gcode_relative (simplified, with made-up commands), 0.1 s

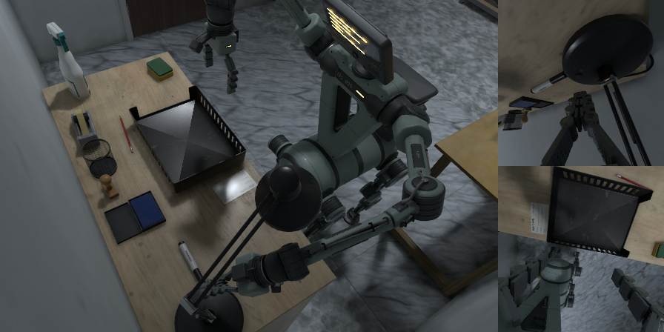R 537 -141 1079, 0 0 -100, 0 -100 0, 116. L 823 318 900, 63 -35 -69, 43 90 -6, 0. Camera 929 549 1762, -36 -46 -81, -85 53 8

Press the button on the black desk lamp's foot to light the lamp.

T1 G91 G1 X0.0 Y0.1 Z0.0
T2 G91 G1 X2.2 Y-0.9 Z-7.1 A0.0 B0.0 C0.0 S0.2
